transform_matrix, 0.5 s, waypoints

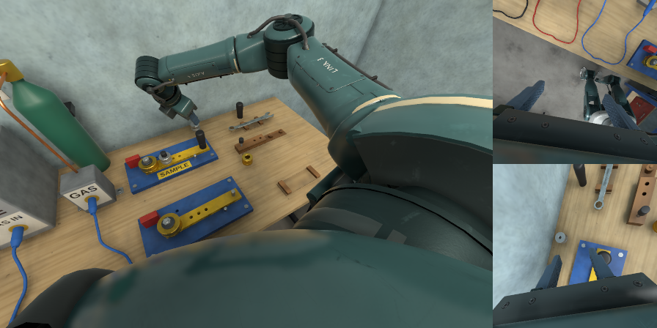R 607 -249 132, 29 -39 -88, -94 -28 -18, 52. L 259 327 326, 0 0 -100, 0 -100 0, 110. Base. Head -41 50. Camera 87 -51 511, 49 -42 -77, -66 -76 0
right matrix: 0.176 -0.942 0.286 0.607 -0.877 -0.282 -0.390 -0.249 0.448 -0.182 -0.876 0.132; gripper: 0.052
left matrix: 1.000 0.002 0.002 0.259 0.002 -1.000 0.000 0.327 0.002 0.000 -1.000 0.326; gripper: 0.110
base: 0.000 0.000 0.000
head: -0.715 0.873

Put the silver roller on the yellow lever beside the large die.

right matrix: 0.691 -0.587 0.421 0.661 -0.515 -0.809 -0.283 -0.285 0.507 -0.021 -0.862 0.072
